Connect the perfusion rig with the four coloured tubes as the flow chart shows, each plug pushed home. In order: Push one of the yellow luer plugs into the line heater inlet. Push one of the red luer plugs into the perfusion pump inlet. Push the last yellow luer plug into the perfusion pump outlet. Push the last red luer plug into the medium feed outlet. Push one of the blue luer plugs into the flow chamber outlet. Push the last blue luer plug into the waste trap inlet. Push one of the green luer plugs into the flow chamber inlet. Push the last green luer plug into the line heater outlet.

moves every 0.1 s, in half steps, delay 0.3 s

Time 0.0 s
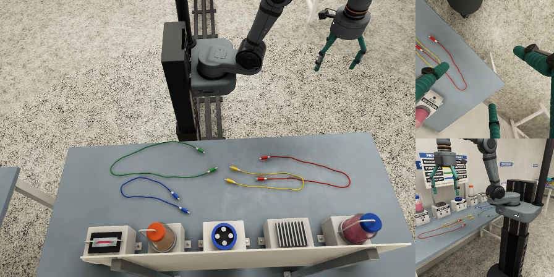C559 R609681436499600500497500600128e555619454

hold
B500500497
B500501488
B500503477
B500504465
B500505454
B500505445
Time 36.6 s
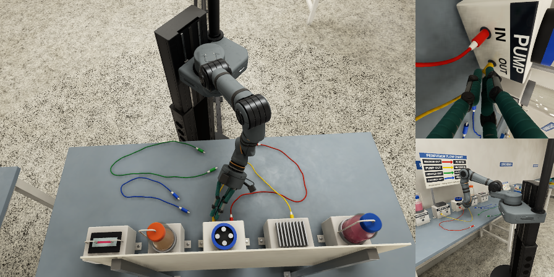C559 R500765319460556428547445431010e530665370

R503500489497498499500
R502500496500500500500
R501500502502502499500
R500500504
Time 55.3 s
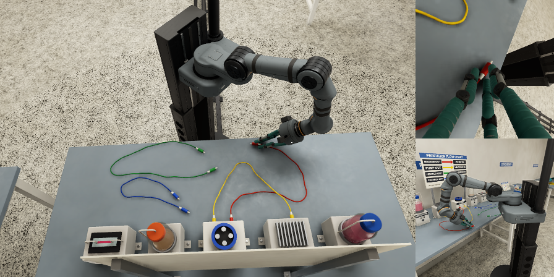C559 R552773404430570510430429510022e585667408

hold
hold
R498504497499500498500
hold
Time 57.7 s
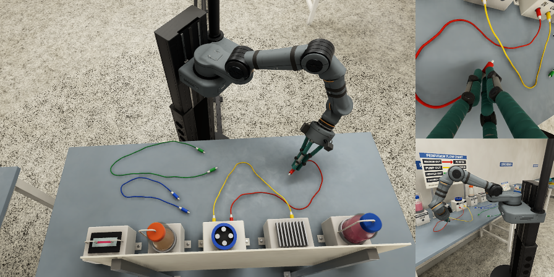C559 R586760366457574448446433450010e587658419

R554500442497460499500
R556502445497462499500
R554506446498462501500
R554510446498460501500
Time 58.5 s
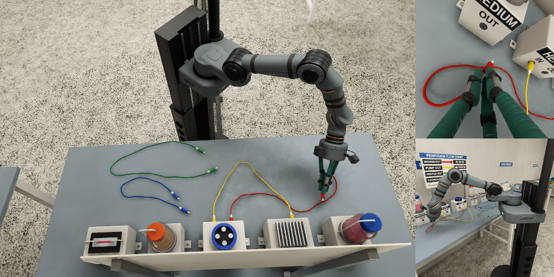C559 R610761342492572431483431430010e583661411

R517508462500488500500
R508504474499494498500
R501500486
hold
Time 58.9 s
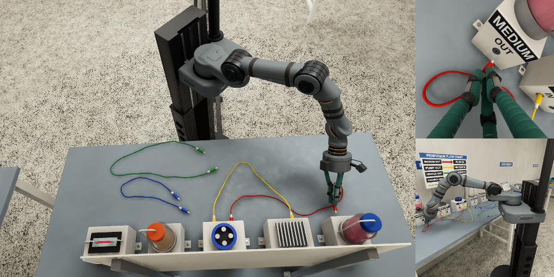C559 R618764332504571430497430428010e581667405

hold
hold
R500502493
R502502487
R502500487
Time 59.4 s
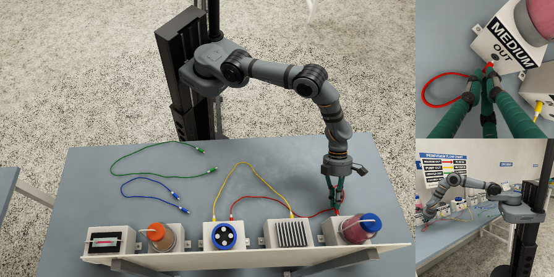C559 R619764328506571430498430429010e580668402

R501500490
R500500488
R499500487
R496500486497500499500
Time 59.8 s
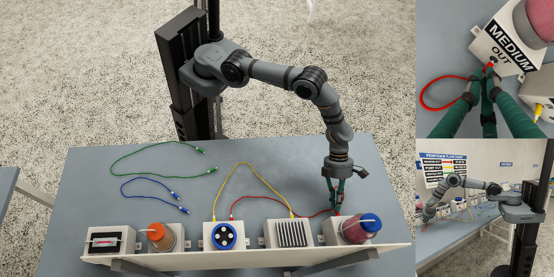C559 R619764326506571430498430429010e580669401

R496500481496502500500
hold
R496500486497502499500
hold
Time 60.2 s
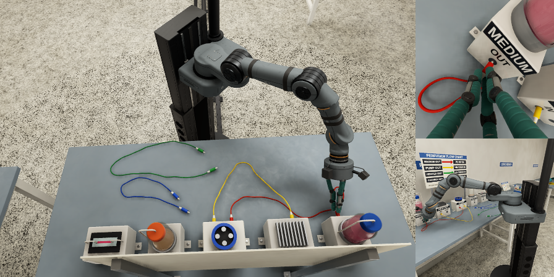C559 R619764325506571430498430429010e580670401

hold
R493500474
R492500463497502499500
R492500463
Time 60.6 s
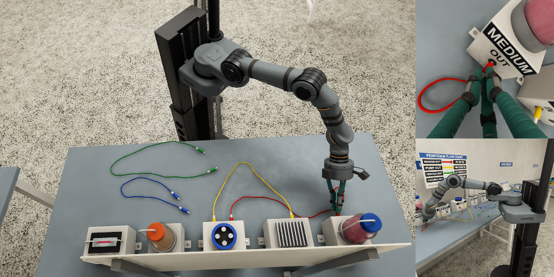C559 R619764324506570429498429429010e580671401

R494500466495502499500
R495500480497502499500
R497500488
R500500496500500500500
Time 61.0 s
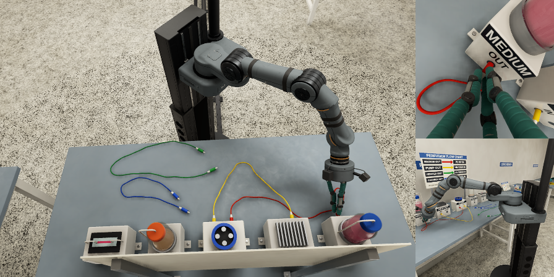C559 R619764323506571430498430429010e580672400

R501500502502500499500
R499500503
hold
hold
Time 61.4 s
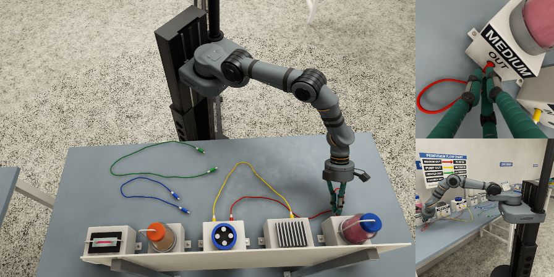C559 R619764323506571430498430428010e580671400

R499500503501500502513
hold
hold
hold
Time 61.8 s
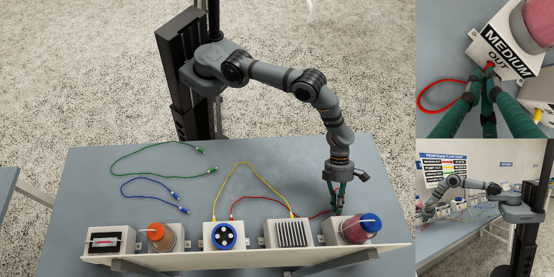C559 R619764323507571430498430429010e579671400

R500498500
R495488503501500497500
R485476507502502496500
R459468509506504494500
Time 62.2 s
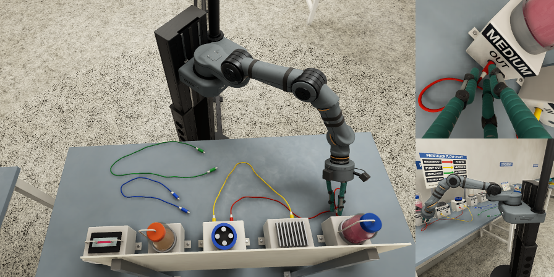C559 R619764324506572430498430428023e580671400

R432466511512506493500
R408474507517508490500
R394482503521508488500
R387490499521510488500
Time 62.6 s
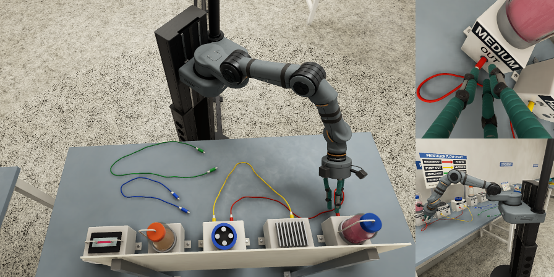C559 R613759325507573432495433426023e576664400

R387494499522512487500
R388496500522514487500
R388498500521514488500
R388500500521512488500
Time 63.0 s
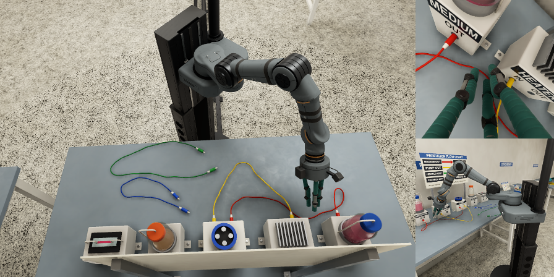C559 R591755326511581442484444419023e560649394

R384502502521514485500
R385502504520514483500
R388502505518514484500
R389504506518514484500
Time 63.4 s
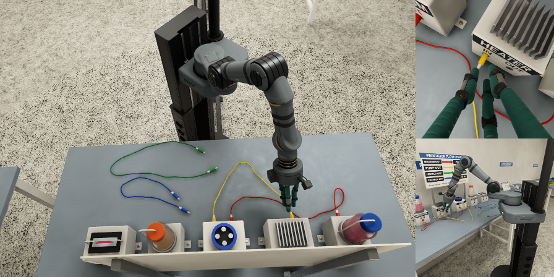C559 R567754325514588454470459414023e540641389

R390506508518512484500
R390504508517512482500
R390504508515514482500
R389504506514514480500
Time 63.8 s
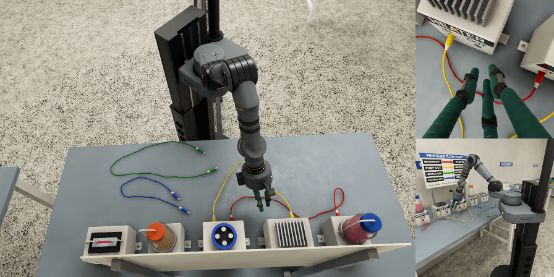C559 R543754326521591465457476413023e519637384

R390506508513514478500
R393506509510514478500
R393506509510514478500
R392506512510514478500
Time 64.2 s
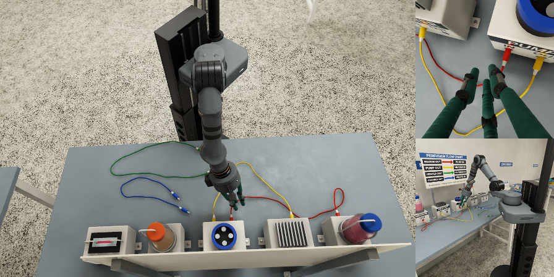C559 R522754328530591471447490416023e498637381

R392506512508514479500
R393508513507514477500
R395510517507516477500
R397512518504516476500
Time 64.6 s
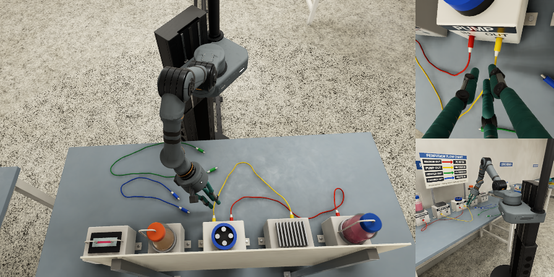C559 R495756330543586474437509423023e474641380

R397514518504514476500
R404518516504514479500
R420524511504512479500
R450528502502508485500
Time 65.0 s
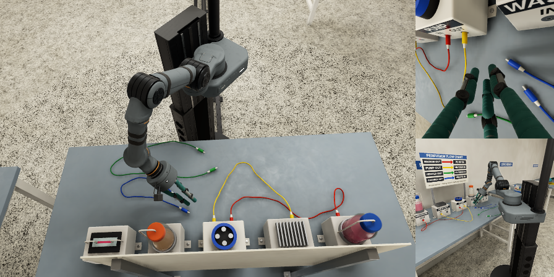C559 R472758334555579473432524431023e451650382

R476530496500506493500
R494518494
R499506498500502500500
R500500500500500500500
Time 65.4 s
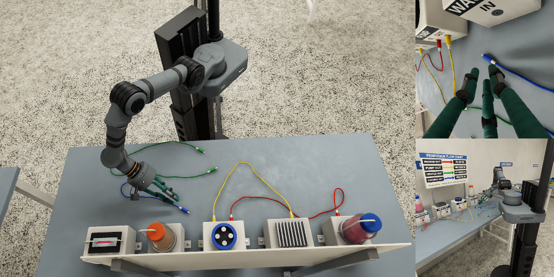C559 R457763335564571471431535437023e433662385

hold
hold
hold
hold
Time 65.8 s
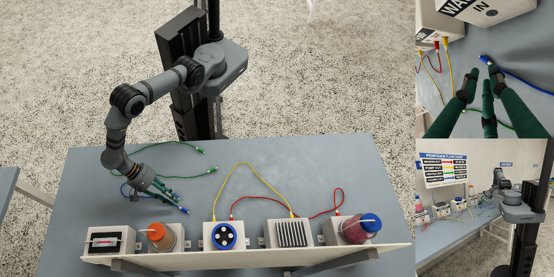C559 R457765335564571470431536437023e432665385

hold
R502500499
hold
hold
hold
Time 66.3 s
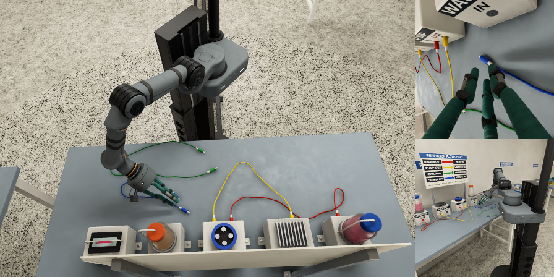C559 R457765335564571470431536437023e432665385

hold
R513512490500502500500
R526524477500504500500
R528530473500504500500
R520530479500504500500
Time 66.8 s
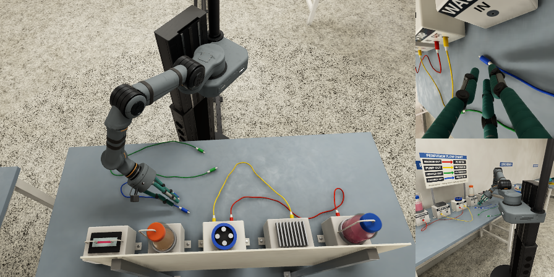C559 R457765335564571470431536437023e432665385

R510526489
R502520499500502500500
R498512501
R500508500
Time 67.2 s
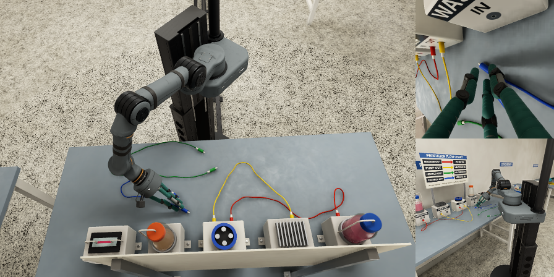C559 R463771330563571468429536439023e435670381

hold
hold
R500508500501500502490
R500508500501500502490
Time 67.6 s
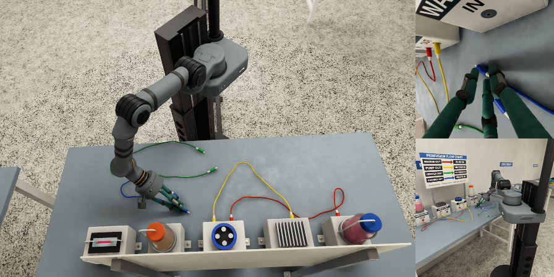C559 R463773330563571468429536439023e435672380

R500508500500500500490
R501506497500502500481
R501502497
hold
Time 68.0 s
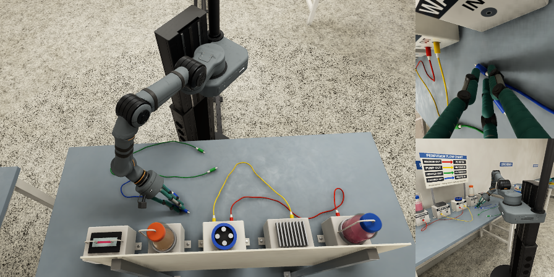C559 R463774330563571468429536439015e435672380

hold
hold
hold
hold
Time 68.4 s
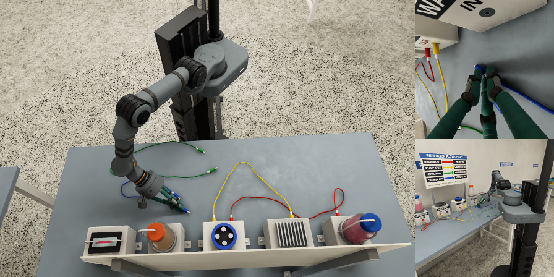C559 R463774330562571467428535440010e435672380

hold
hold
R497488499
R490474499500504500500
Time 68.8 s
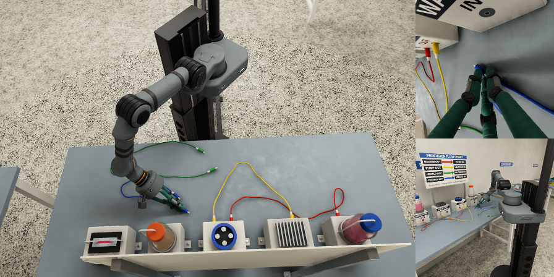C559 R463774330562571467428535440010e435672380

R468462498500514500500
R446456495500522500500
R426462494499528498500
R417474494499532498500
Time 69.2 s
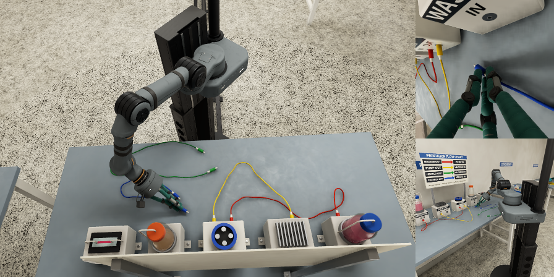C559 R462771330562571467428535441010e435669381

R414480494500536500500
R414484494502536499500
R416486493502536499500
R416490493500536500500
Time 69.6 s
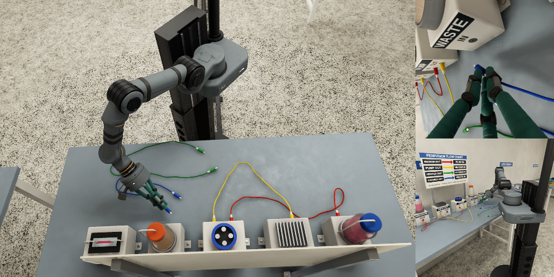C559 R445763328553571453416536460010e430663388

R416494493500536500500
R417496494500534500500
R419500493500534500500
R417504494501536502500
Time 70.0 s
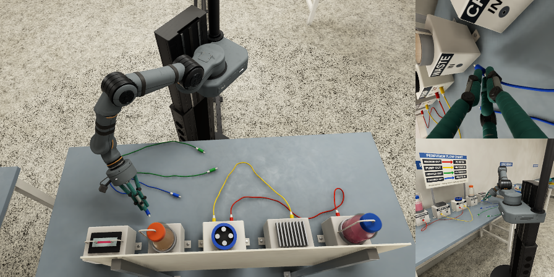C559 R427760327538571441408536484010e425661394

R416508497503536501500
R417510499502536499500
R423512497500534500500
R437512492500528500500
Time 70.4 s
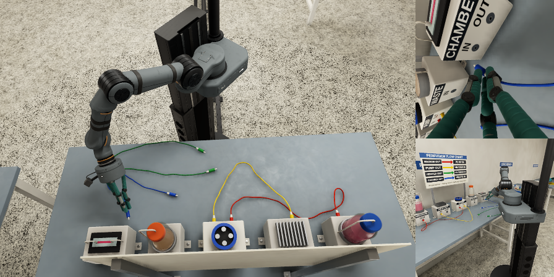C559 R409761325522571433407537509010e421662397

R458510481501520502500
R479508473501510502500
R493504476
R498500485498502501500
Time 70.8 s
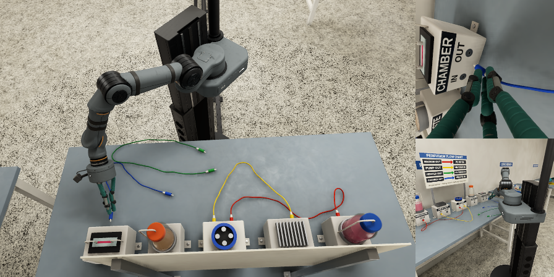C559 R393763324507572430412538530010e418665399

hold
hold
hold
hold
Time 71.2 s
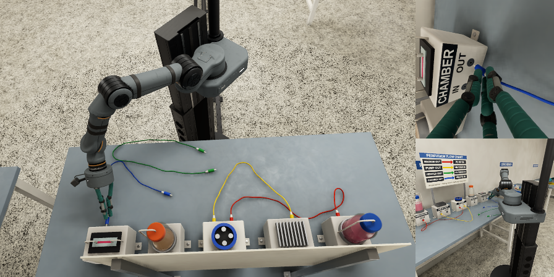C559 R391764320504572430413537533010e419667397

hold
hold
hold
hold
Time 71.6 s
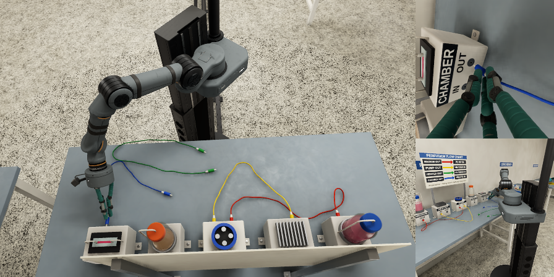C559 R391764320504571430413537533010e419667397

R500502493
R500502484
R500502484
R500500488
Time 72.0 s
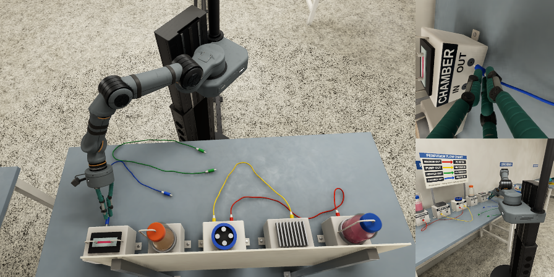C559 R391764320504571430413537532010e419667397

R500498488
R503498486
R503500486497500499500
R506500482
